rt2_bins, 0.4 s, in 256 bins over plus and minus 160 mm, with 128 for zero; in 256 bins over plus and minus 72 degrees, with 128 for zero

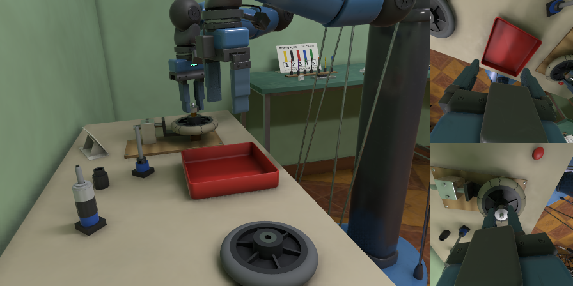R 473 -121 100, 0 0 -100, -100 -7 0, 28. L 500 129 167, 0 0 -100, 0 -100 0, 94. Base. Camera 754 642 298, -38 -86 -35, -90 42 -6

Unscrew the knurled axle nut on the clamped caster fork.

0 128 128 128 128 128 218 255 128 128 128 128 128 128 0 128 128 128
